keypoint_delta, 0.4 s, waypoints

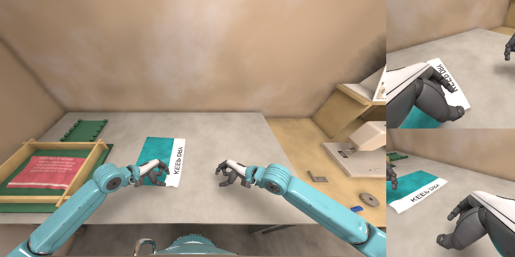R 113 545 232, -54 82 -16, -17 8 98, 23, tips 15 21 125, 15 73 126, 7 44 74. L -119 545 233, 53 83 -17, -17 -8 -98, 22, tips 15 -20 124, 15 -72 126, 7 -43 74. Base. Head 0 46. Camera 611, 0 72 70, 100 0 0

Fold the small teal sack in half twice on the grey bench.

R499500500500501505502500496t500500499i500500500m500500499 L499500500500500495501501504t500500500i500500500m500500500 B502606499 E501500
